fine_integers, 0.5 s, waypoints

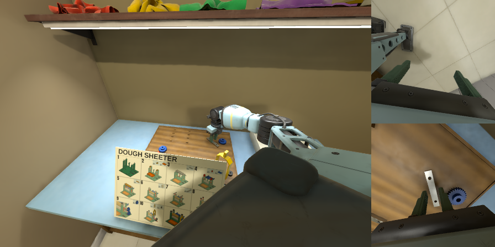R 506 -550 861, 0 0 -100, 3 -100 0, 28. L 14 324 417, -1 0 -100, 2 100 0, 110. Base. Camera 106 -49 1443, 67 -46 -59, -57 -82 0
50633,-55015,86144,31407,476,9,2841,1365,32353,41702,-267,-31321,75,11000,0,0,0

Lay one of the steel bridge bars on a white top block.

50733,-54990,84371,31403,433,-37,2841,1382,32347,41710,-268,-31327,74,11000,0,2,3
